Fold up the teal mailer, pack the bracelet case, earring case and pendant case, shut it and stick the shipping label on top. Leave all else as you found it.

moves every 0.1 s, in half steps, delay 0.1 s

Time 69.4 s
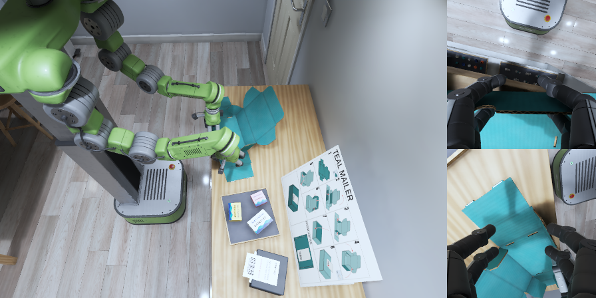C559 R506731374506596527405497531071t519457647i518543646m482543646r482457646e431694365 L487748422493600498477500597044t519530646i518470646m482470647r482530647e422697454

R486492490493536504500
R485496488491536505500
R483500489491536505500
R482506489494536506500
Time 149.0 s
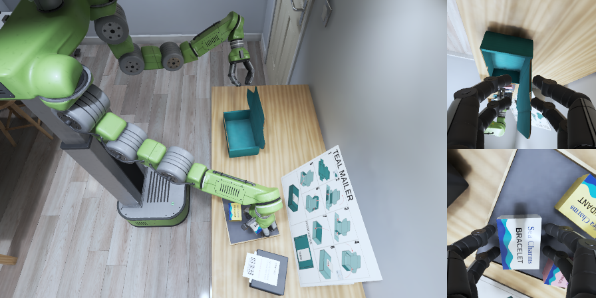C559 R535745311500600500437500578067t518457647i518539646m482539646r482460647e463679340 L524708459517571432596505529028t518522646i518478646m482478646r482522647e443686478

Rt500505500i500495500m500495500r500505500
Rt500505500i500495500m500495500r500505500
Rt500505500i500495500m500499500r500501500
Rt500505500i500500501m500501500r500500499
Rt500503499i500495499m500495499r500506499
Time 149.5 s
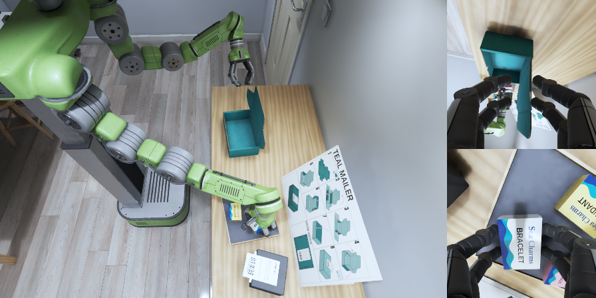C559 R535745311501600500437500578056t518462647i518535647m482535647r482463647e463679340 L524707459517571432596505529028t518522646i518478646m482478646r482522647e443686478

R498496501t500508498i500487497m500486497r500514497
R498484501t500513497i500478494m500477495r500521496
R498466501t500514498i500478495m500478495r500521496
R496442501
R496430501i500480495
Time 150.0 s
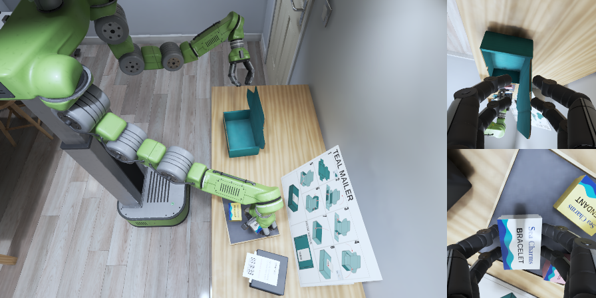C559 R535742311501600500437500578052t518464646i518532646m482533646r482465646e463678340 L524707459517571432596505529028t518522646i518478646m482478646r482522647e443686478

R496448501t500514497r500521495
hold
hold
hold
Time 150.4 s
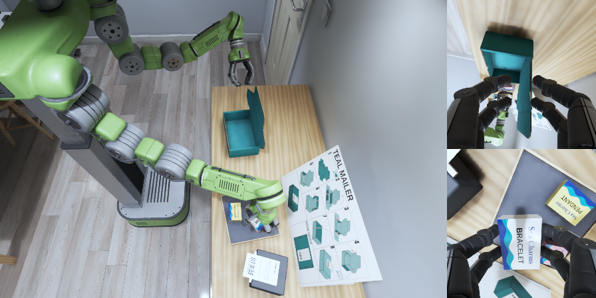C559 R535732311501600500437501578052t518465646i518532646m482533646r482465646e463675340 L524707460517571432596505529028t518522646i518478646m482478646r482522647e443686478

R491468522500504500500
R480442547500508500500
R469450576500512500500
R460476598501516502500
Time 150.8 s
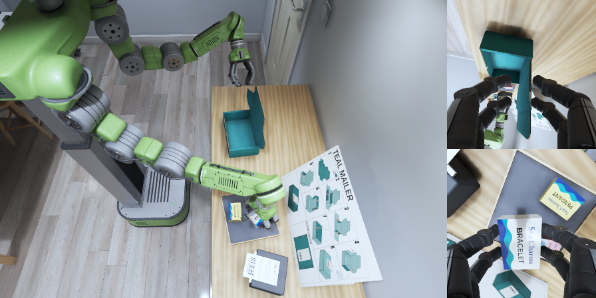C559 R534729314501600500439501579052t518465646i518532646m482533646r482465646e461674342 L524708459517571432596505529028t518522646i518478646m482478646r482522647e443686478

R457492608501518502500
R458494607501518502500
R458496605501518502500
R458496605503518501500
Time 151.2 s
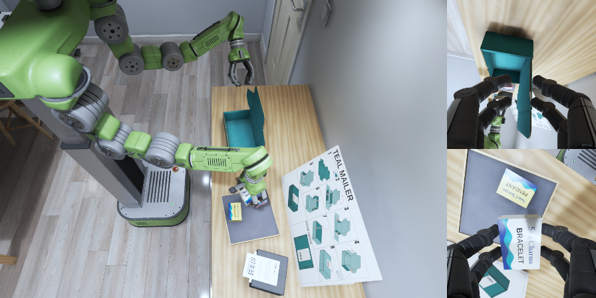C559 R526724336501600499450502586052t518465646i518532646m482533646r482465646e451677353 L524707460517571432596505529028t518522646i518478646m482478646r482522647e443686478

R461496608503518501500
R467496608503518501500
R475498612501516502500
R483500611501514502500
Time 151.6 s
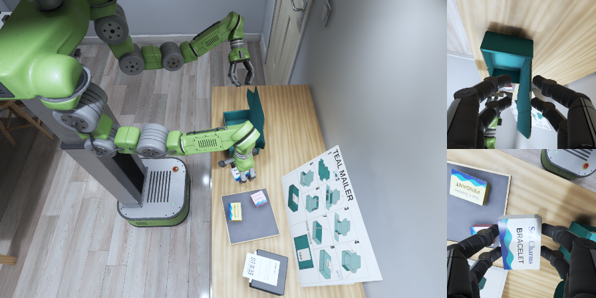C559 R519723355501600499460501592052t518465646i518532646m482533646r482465646e442677362 L524707460517571432596505529028t518522646i518478646m482478646r482522647e443686478

R488500612503514501500e500496538
R489500611503514501500e504496537
R490500613503514501500
R489500611503514501500
